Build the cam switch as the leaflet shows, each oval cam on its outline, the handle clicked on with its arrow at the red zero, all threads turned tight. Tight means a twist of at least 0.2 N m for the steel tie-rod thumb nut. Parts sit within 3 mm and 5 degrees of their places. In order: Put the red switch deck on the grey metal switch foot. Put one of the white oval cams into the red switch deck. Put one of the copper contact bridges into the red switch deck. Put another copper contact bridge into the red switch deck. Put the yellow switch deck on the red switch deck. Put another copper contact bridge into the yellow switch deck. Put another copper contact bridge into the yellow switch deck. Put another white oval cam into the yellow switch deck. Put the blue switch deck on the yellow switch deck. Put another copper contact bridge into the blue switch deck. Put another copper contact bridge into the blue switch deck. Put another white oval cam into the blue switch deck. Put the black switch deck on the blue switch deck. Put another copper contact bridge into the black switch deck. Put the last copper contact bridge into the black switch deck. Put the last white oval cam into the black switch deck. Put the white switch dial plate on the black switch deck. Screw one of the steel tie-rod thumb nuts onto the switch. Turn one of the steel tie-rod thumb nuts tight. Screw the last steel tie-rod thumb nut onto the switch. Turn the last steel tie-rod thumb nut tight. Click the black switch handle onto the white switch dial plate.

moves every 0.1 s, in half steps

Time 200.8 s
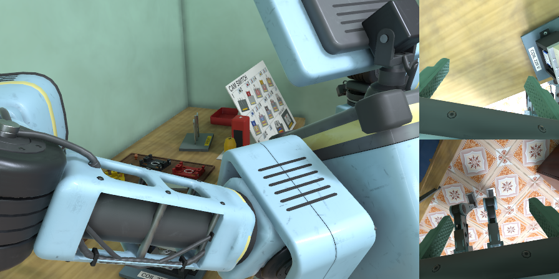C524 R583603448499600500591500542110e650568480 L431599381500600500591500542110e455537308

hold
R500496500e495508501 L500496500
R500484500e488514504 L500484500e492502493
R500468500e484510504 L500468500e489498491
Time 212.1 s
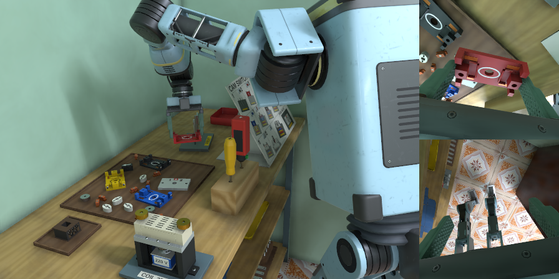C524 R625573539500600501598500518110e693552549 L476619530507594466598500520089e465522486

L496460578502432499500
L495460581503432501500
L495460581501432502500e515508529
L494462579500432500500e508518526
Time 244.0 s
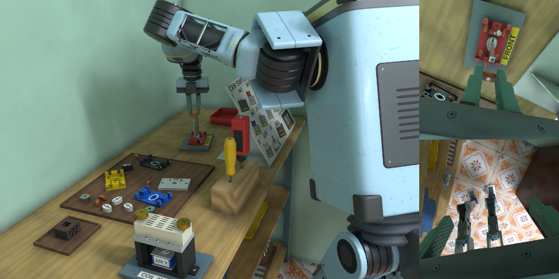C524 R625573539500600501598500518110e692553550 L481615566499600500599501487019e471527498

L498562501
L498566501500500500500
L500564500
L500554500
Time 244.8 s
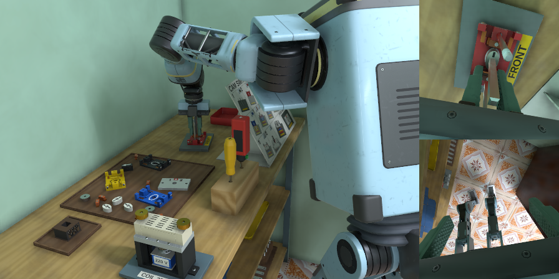C524 R625573539500600501598500518110e692553550 L481635566499600500599501486019e473537503

hold
L499500498
L501504497
L501508497
L501510497
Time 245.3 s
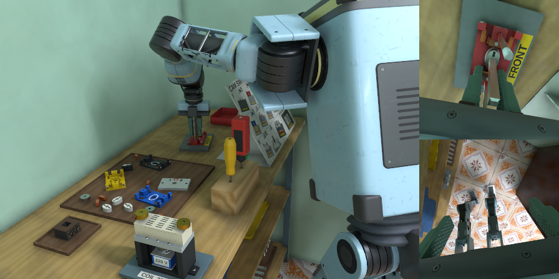C524 R625573539500600501598500518110e692553550 L481635566499600500599501486019e473537503

L501508497
L501506497
L499506498
L499508498
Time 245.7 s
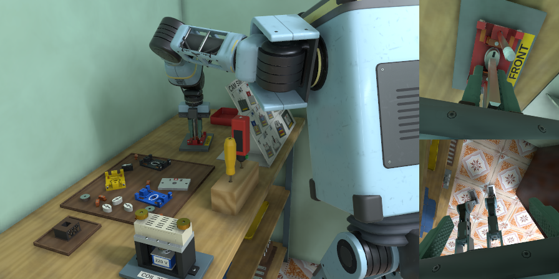C524 R625573539500600501598500518110e692553550 L481637566499600500599501486019e473538503

L500506500
L500504500
hold
hold
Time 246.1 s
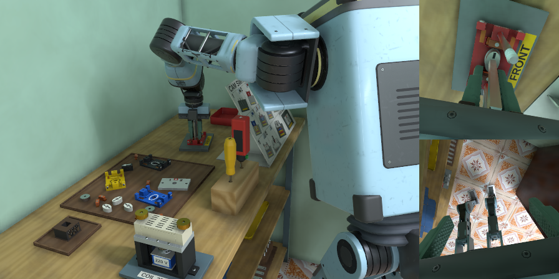C524 R625573539500600501598500518110e692553550 L481638566499600500599501486019e473539503

L500500500500500500504
hold
hold
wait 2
L500488500
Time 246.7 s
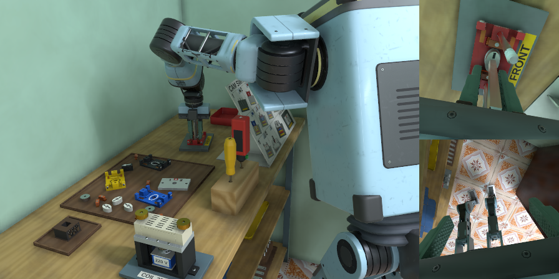C524 R625573539500600501598500518110e692553550 L481638566499600500599501486023e473539503

L500472500
L500452500
L500440500
L500434500
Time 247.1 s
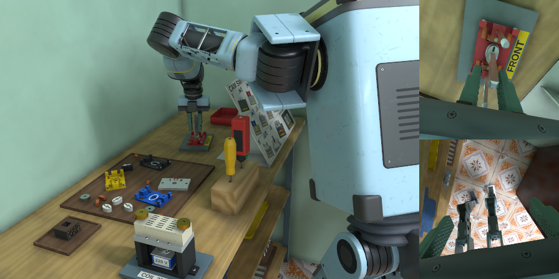C524 R625573539500600501598500518110e692553550 L481629566499600500599501486023e471533501

L500434500
L500434500
L498436497500498500506
L486448483500486500500
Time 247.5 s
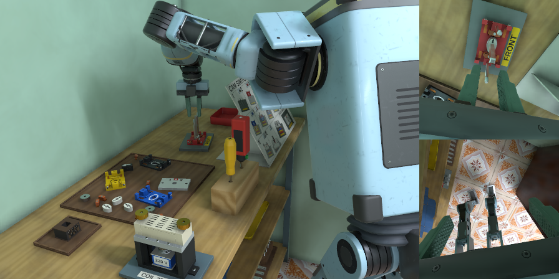C524 R625573539500600501598500518110e692553550 L481614565499600501599501487029e470526497

L469468466500472500510
L449494443500454500500
L432512426500438500510
L423524417499430498500
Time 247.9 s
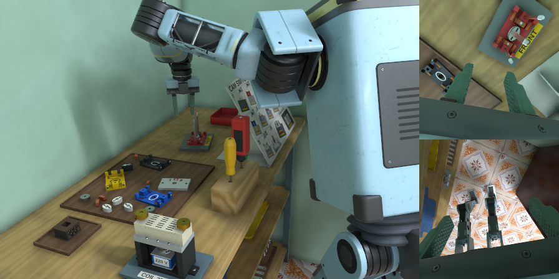C524 R625573539500600501598500518110e692553550 L471612554499600501598501520049e464525484

L422528415499428498511
L422530415500428500500
L425530416500428500510
L422530415500428500500
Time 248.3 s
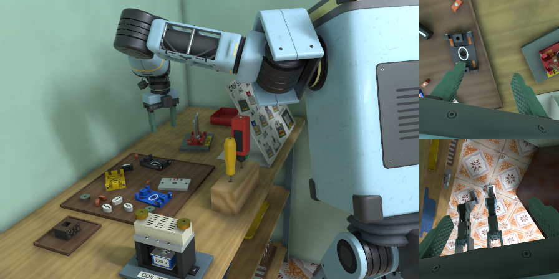C524 R625573539500600501598500518110e692553550 L454618536500600500574500567070e456530466

L422530415500428500510
L423528417500428500500
L423530412498428501511
L424530414498430501500
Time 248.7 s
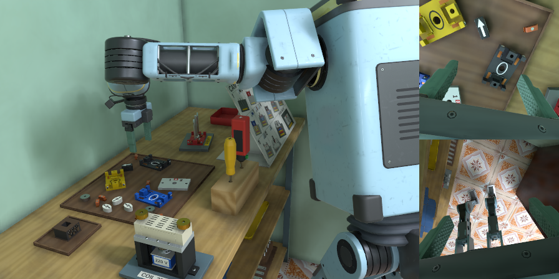C524 R625573539500600501598500518110e692553550 L438624517500600500528500596091e453543446

L425532416500430500508e510596423
L429536422500434500500
L438540431498444501500
L460536457498462501500
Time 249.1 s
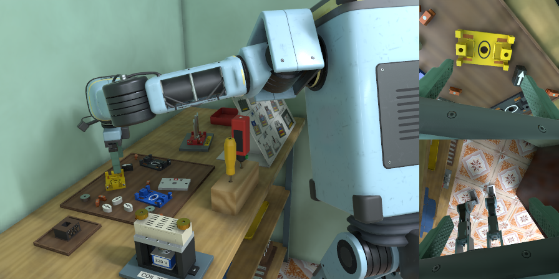C524 R625573539500600501598500518110e692553550 L423632501500600500481500598099e456559434

L481532479498482501500
L494520495
L497506499501500502500
hold
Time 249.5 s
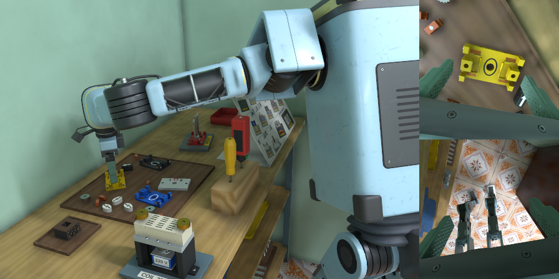C524 R625573539500600501598500518110e692553550 L420637498500600500472500596099e456560433

hold
L503508501
L502516503
L502522503
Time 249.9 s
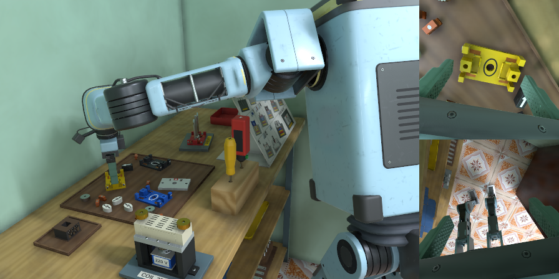C524 R625573539500600501598500518110e692553550 L421638498500600500473500596099e456560434

L499524503
L501522502
L500516500
hold
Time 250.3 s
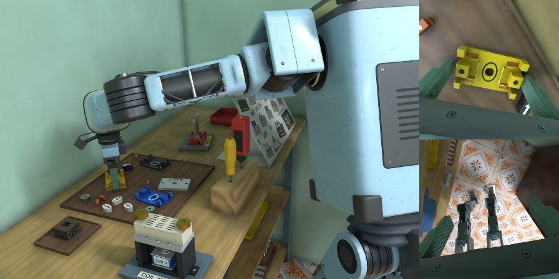C524 R625573539500600501598500518110e692553550 L421643499500600500473500596099e455558436

L500502500
hold
L500500500500500500486
hold
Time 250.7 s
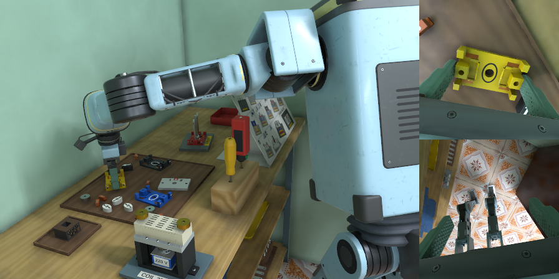C524 R625573539500600501598500518110e692553550 L421643499500600500473500596090e455558436

hold
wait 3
L500486500
L501470502
L506452505500502500500
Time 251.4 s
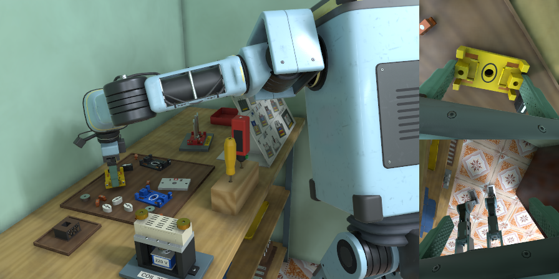C524 R625573539500600501598500518110e692553550 L421640499500600500473500596089e455559435

L512440514
L529440538500506500500
L549446564500510500500
L562450583498514501500
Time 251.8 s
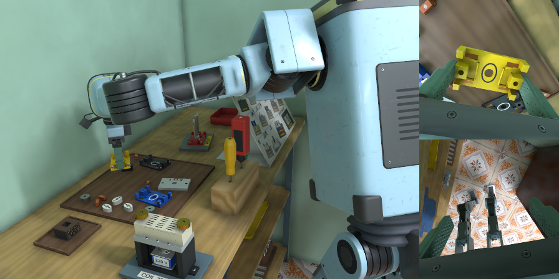C524 R625573539500600501598500518110e692553550 L427628507499600501477499597089e455556436

L570454595500516500500
L575456599500516500500e498390596
L578460599499516498500e510416602
L578460599501518497500e519434601
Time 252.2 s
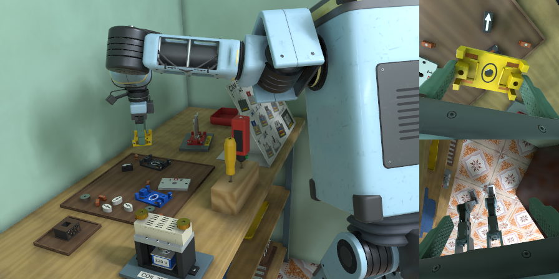C524 R625573539500600501598500518110e692553550 L443618527499600499489501599089e454534457

L575458599502516499500e526444594
L577456600502516499500e532454592
L577458598502516499500
L575460599500516500500
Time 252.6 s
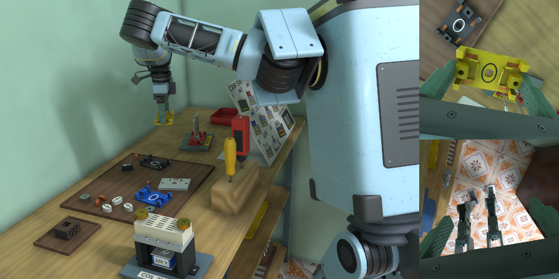C524 R625573539500600501598500518110e692553550 L459609548499600500501500600089e461524478

L573460595500516500500
L569466589502516499500
L559478576503514501500
L541498552
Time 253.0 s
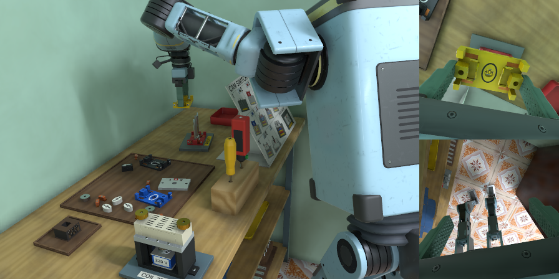C524 R625573539500600501598500518110e692553550 L474602568499600500512500599089e471520495

L521512527500504500500
L508510512
hold
hold
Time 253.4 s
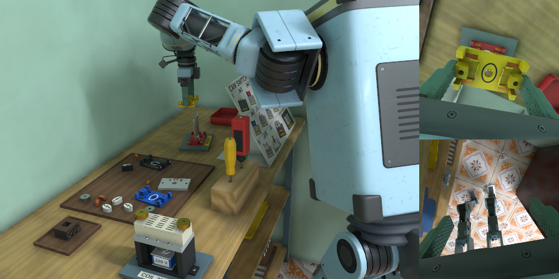C524 R625573539500600501598500518110e692553550 L476604571499600500514500599089e474521499

L499500498
hold
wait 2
L499500498
hold
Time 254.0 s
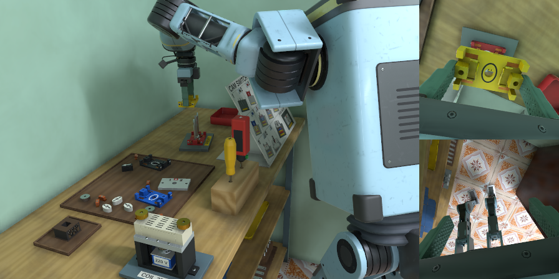C524 R625573539500600501598500518110e692553550 L476604571499600500514500599089e474521499

hold
hold
L509510499
L518520497
L524532496
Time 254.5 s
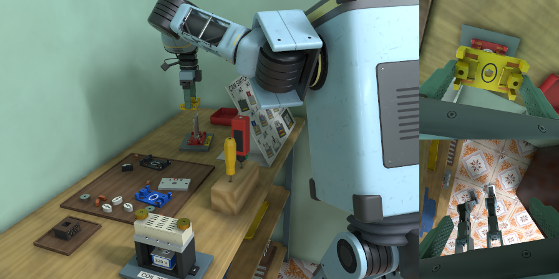C524 R625573539500600501598500518110e692553550 L479607571499600500514500599089e474522500

L525536497502498499500
L518534497
L507524500
L502514499
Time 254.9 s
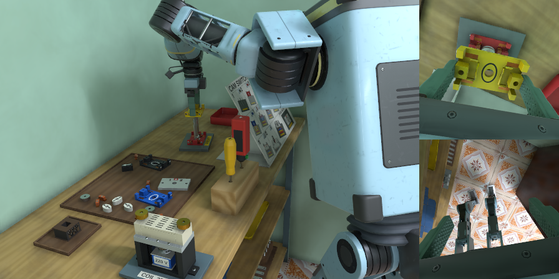C524 R625573539500600501598500518110e692553550 L482613570500600501513499599089e474524501

hold
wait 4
L501498502
hold
hold
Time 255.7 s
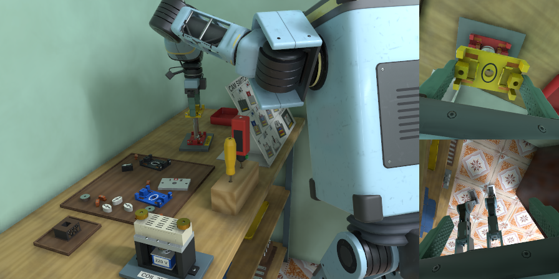C524 R625573539500600501598500518110e692553550 L482613570500600501513499599089e474524501

hold
L500502500
L502504499
L501508497
L501510497500502500500
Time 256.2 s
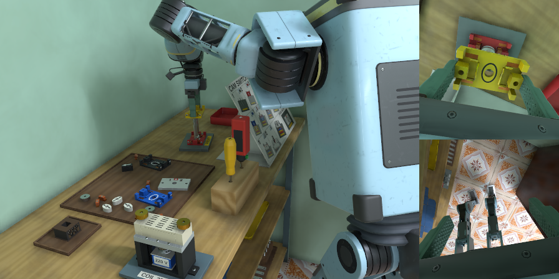C524 R625573539500600501598500518110e692553550 L482614570500600501513499599089e474525501

L499510498
L500510500
L500512500
L500512500
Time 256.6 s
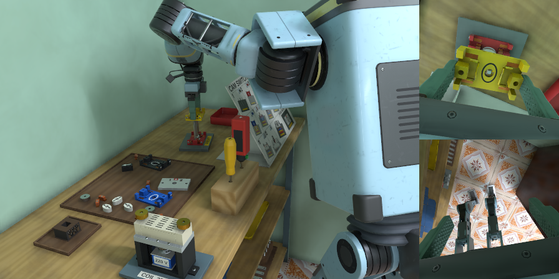C524 R625573539500600501598500518110e692553550 L482617570500600501514499599089e474526502

L500510500
L500510500
L500510500
L498510501
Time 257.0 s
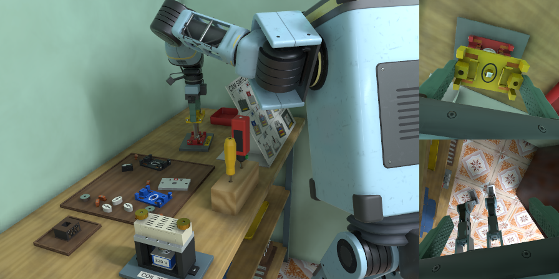C524 R625573539500600501598500518110e692553550 L482619570500600501514499599089e475527502

L498512501
hold
L500504500
hold
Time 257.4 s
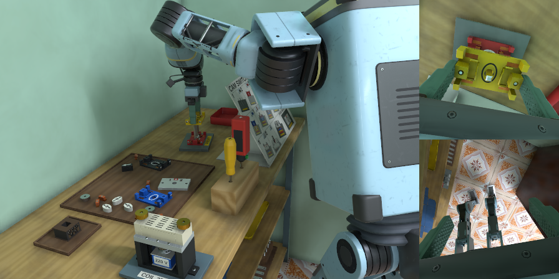C524 R625573539500600501598500518110e692553550 L482620570500600501514499599089e475528503

hold
L500510500
L500524500
L500538500
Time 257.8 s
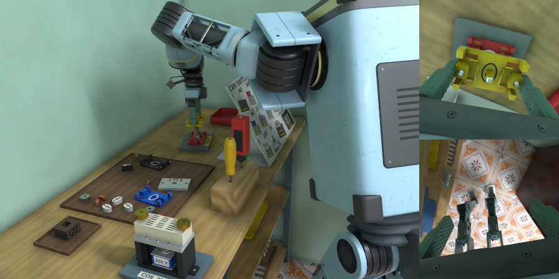C524 R625573539500600501598500518110e692553550 L482623570500600501514499599089e475529503

L500546500
L500546500
L500540500
L501530502
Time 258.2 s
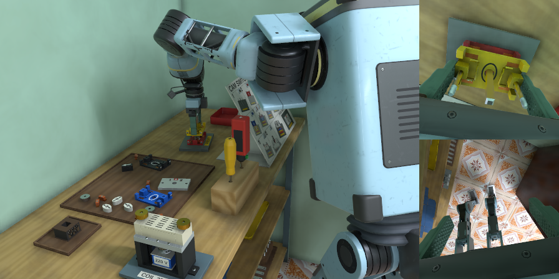C524 R625573539500600501598500518110e692553550 L482632570500600501514499599089e476534506

L500518500
L500512500
L500510500
L500506500
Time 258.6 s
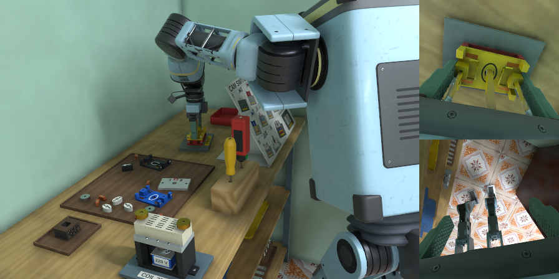C524 R625573539500600501598500518110e692553550 L482636570500600501514499599089e476536507

hold
hold
L500502500500500500510
L500502500500500500509
hold
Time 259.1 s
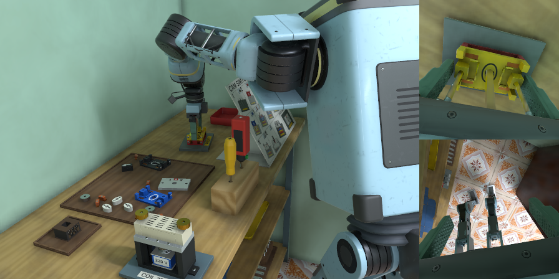C524 R625573539500600501598500518110e692553550 L482636570500600501514499599098e477536507

hold
L500492500
L500478500
L500460500
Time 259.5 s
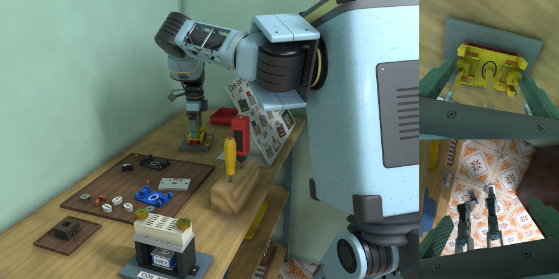C524 R625573539500600501598500518110e692553550 L482633570500600501514499599098e476535506

L500446500
L500436500
L500434500
L499436498
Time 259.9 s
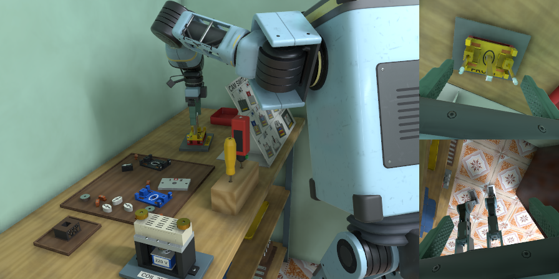C524 R625573539500600501598500518110e692553550 L482619570500600501514499599098e475528503

L498438497
L492450481500498500493
L481470455500496500500
L466496426500494500483
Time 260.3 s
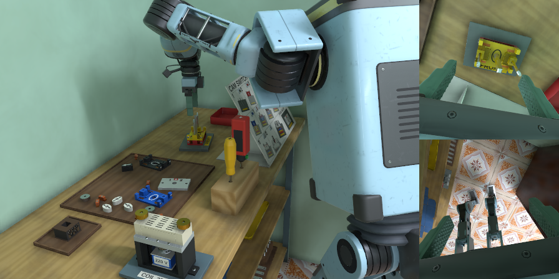C524 R625573539500600501598500518110e692553550 L479610564500600501512499599084e471522496

L457516406500494500500
L452530392498492501488
L452532388497492499500
L452532388497492499489
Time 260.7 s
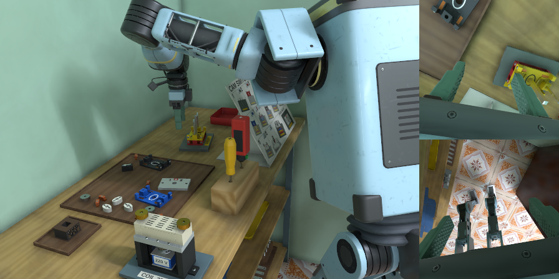C524 R625573539500600501598500518110e692553550 L469616540500600501507499600061e461523476

L449534384498490501500
L454532398500492500489e467566382
L468524425500494500500
L474518441498496501500
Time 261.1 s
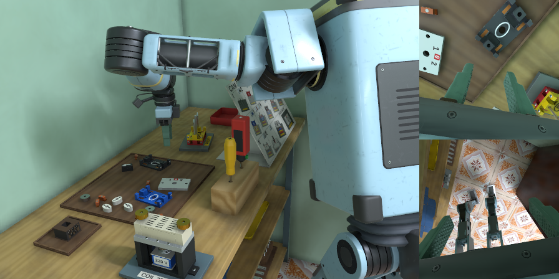C524 R625573539500600501598500518110e692553550 L461622521500600501501499600046e454536452

L478514450498496501500
L479518444497496499489e511632417
L471524430497494499500e527630413
Re503494501 L463528414498494501493e540606409
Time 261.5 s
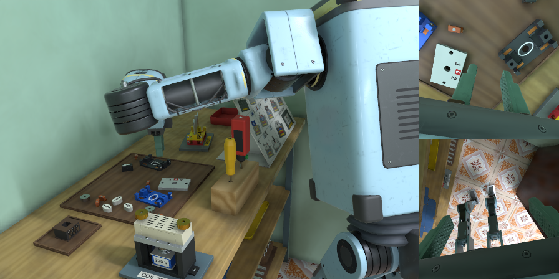C524 R625573539500600501598500518110e692553550 L456627508500600500498500600029e456562433

L463532414498494501500e544578416
L465538417498494501500e543554429
L475540439498494501500e531530450
L486538469
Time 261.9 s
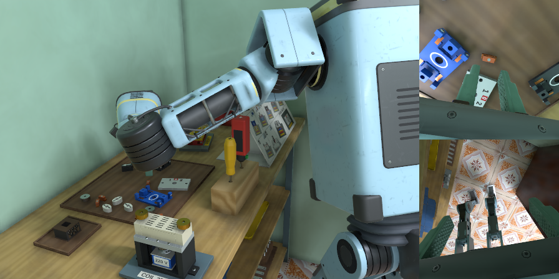C524 R625573539500600501598500518110e693552549 L449635493500600500494500600028e465575418

L494522492500500500500
L499510498
hold
hold
L500500500
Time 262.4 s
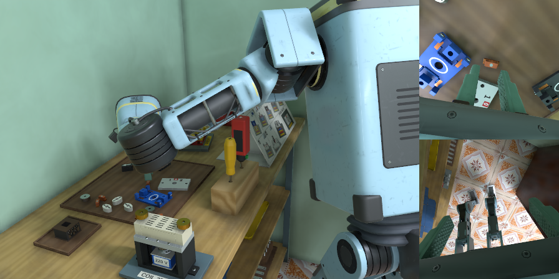C524 R625573539500600501598500518110e692552550 L449637492500600500494500600028e466576417

L500506500
L499514503
L499520503500502500500
L501524502
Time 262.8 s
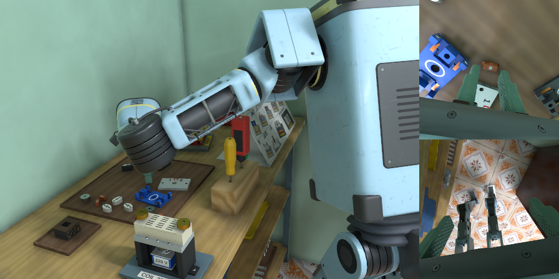C524 R625573539500600501598500518110e692552550 L449640493500600500495500600028e465576418

L500522500
L500516500
L500508500
hold
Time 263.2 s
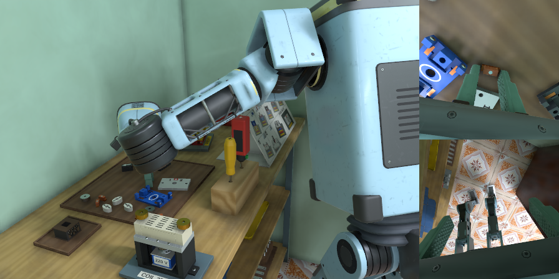C524 R625573539500600501598500518110e692552550 L449643493500600500495500600028e465577418

L500500500
L500500500500500500488
hold
hold
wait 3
